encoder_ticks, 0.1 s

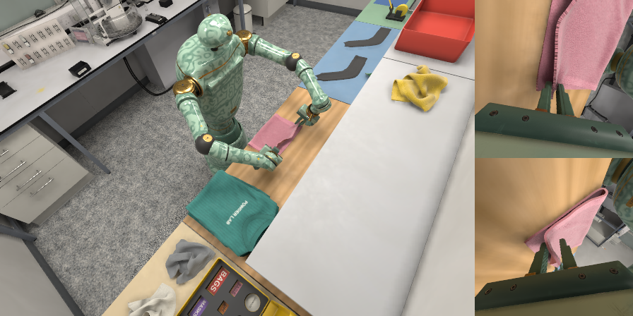R joints 94 36 -106 70 -61 85 91, 523 -139 36, -35 67 -66, -88 -1 47, 23. L joints 93 11 -96 48 151 -121 -10, 544 102 31, -47 -9 -88, -88 0 47, 11. Torso joints 246. Base. Camera 909 -750 1054, -42 38 -82, 79 60 -12
3116,2460,840,2839,1353,3014,3081,23,3106,2169,953,2595,3768,677,1934,11,246,0,0,2048

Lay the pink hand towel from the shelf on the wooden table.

3118,2458,838,2838,1352,3015,3082,28,3106,2168,953,2593,3770,675,1934,30,246,0,0,2048
